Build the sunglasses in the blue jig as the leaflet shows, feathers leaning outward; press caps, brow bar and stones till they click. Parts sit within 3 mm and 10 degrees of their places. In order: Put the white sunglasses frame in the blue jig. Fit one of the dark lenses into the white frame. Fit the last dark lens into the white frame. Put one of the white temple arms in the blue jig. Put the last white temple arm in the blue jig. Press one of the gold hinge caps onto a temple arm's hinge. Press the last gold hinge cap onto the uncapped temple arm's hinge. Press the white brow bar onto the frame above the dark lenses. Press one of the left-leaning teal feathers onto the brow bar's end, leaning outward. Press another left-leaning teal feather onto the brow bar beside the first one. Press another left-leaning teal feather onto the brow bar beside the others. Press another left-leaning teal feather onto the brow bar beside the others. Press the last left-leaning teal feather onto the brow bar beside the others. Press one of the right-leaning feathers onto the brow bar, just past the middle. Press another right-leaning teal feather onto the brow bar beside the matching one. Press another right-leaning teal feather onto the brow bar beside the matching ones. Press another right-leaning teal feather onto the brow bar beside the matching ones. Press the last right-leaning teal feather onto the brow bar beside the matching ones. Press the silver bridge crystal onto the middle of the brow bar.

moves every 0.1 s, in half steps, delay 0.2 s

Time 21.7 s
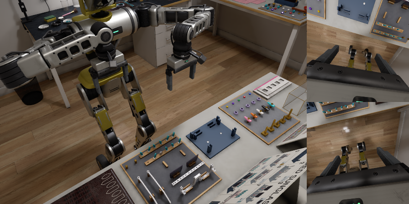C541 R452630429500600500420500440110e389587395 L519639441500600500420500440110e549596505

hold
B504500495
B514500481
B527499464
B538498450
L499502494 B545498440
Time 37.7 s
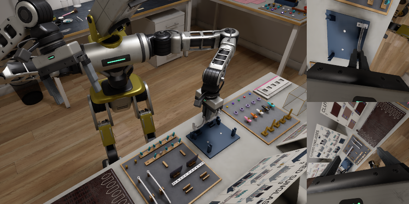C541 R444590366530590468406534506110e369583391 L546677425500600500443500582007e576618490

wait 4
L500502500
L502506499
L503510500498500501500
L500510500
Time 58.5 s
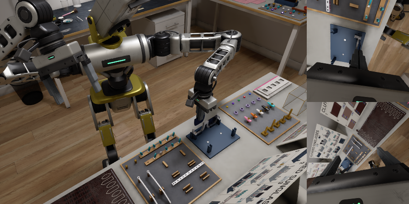C541 R444590366530590468406534506110e370584391 L537672419500600500443500582001e576616481

hold
hold
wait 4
L500502500
L500506500
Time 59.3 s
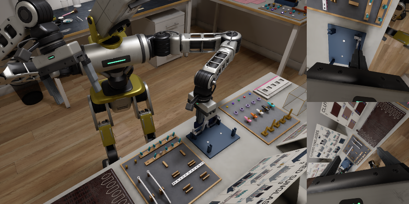C541 R444590366530590468406534506110e370584391 L537674419500600500443500582001e576616480

L500510500
L502512499
L502512499
L500510500501500502500
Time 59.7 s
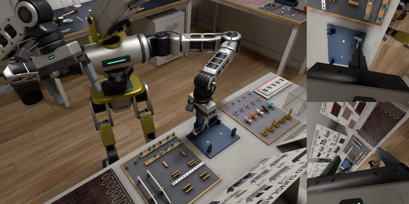C541 R444590366530590468406534506110e370584391 L537676419500600500443500582001e576617480

L498510501
L500512500
L500512500
L500510500
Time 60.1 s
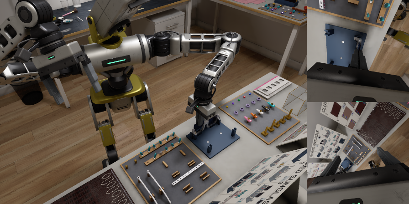C541 R444590366530590468406534506110e370584391 L537679419499600501443499582001e576618480

L500510500
L500510500
L500510500
L500510500
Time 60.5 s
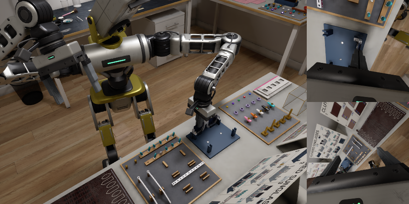C541 R444590366530590468406534506110e370584391 L537681419499600500443499582001e575618480

L500512500
L500512500
L500510500
L500510500
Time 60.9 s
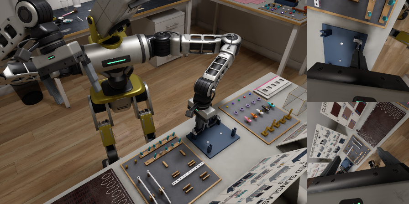C541 R444590366530590468406534506110e370584391 L537683419499600501443499582001e575619480

L500508500
hold
L500500500
hold
hold
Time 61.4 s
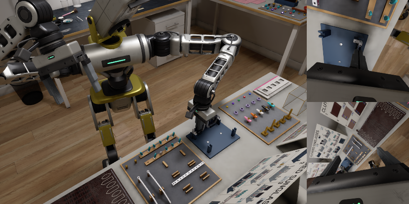C541 R444590366530590468406534506110e370584391 L537684419499600501443499582001e575619480

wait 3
L500498500500500500513
hold
L500498500
hold
hold
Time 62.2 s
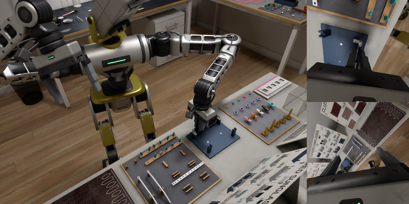C541 R444590366530590468406534506110e370584391 L537684419499600501443499582014e575619480

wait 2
L500480500
L499460498
L497448497
L495444494
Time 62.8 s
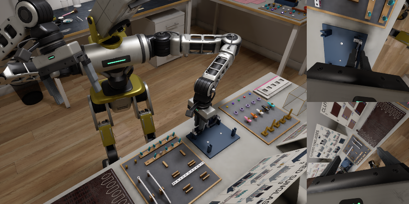C541 R444590366530590468406534506110e370584391 L537680419499600500443499582014e576618480

L489448488
L487454482
L482462476
L479470476500498500500
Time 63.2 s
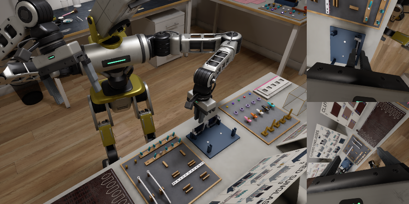C541 R444590366530590468406534506110e370584391 L535668416499600500443499582014e575615477

L484480479500492500500
L490490485500484500500
L491496489500480500500
L491496489500480500500
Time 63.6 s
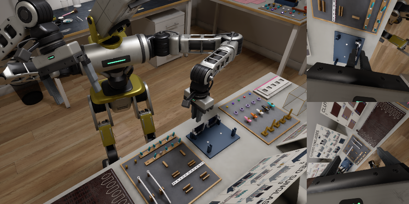C541 R444590366530590468406534506110e370584391 L532664412500600500438499579014e574613471

L488494486500480500500
L488494484500478500503e494488481
L486496481500478500500
L483498478500476500500
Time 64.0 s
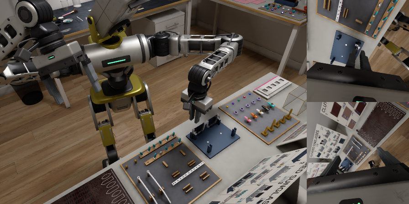C541 R444590366530590468406534506110e370584391 L529662409500600501426499568017e573612467

L475498471500474500500
L469498461500468500500
L459500451500462500500
L454502442500456500503
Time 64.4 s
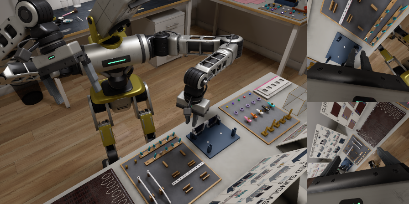C541 R444590366530590468406534506110e370584391 L524662403500600501414499551017e570611458

L450500437499452498500
L447500437499452498500
L447500437500452500500
L449500436498452501500e449490441
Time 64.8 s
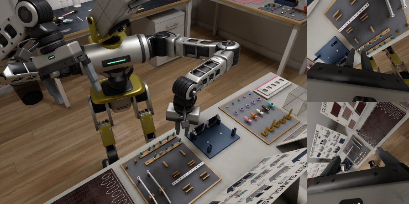C541 R444590366530590468406534506110e370584391 L513662389500600501402500518020e561610443

L449500436497452500500
L450500437499452498503
L453500440500454500500
L457500445498458501500
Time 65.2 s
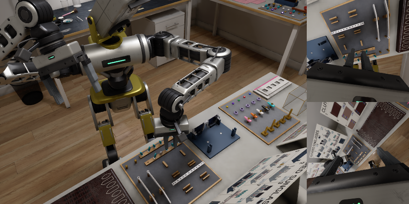C541 R444590366530590468406534506110e370584391 L502662375500600501402500481023e548609430

L465500457498466501500
L475502469500472500500
L483504478499476498500
L485506483497480500500
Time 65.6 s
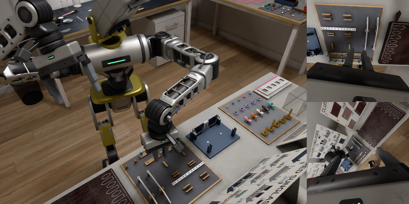C541 R444590366530590468406534506110e370584391 L494662365500600501411500455023e537609423

L487508485498484501500
L487514482500488500500
L487528482500492500500
L487544485e481514490
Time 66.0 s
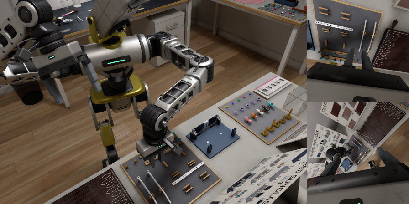C541 R444590366530590468406534506110e370584391 L491664362500600500417500444023e533610420

L492558491
L499562496
L500554500
L500538500
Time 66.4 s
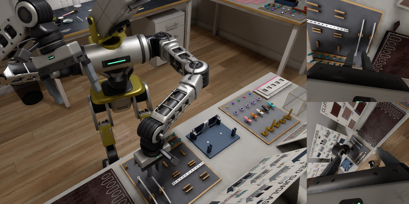C541 R444590366530590468406534506110e370584391 L489676359500600500418500442023e530616419

L500520500
hold
hold
L500500500
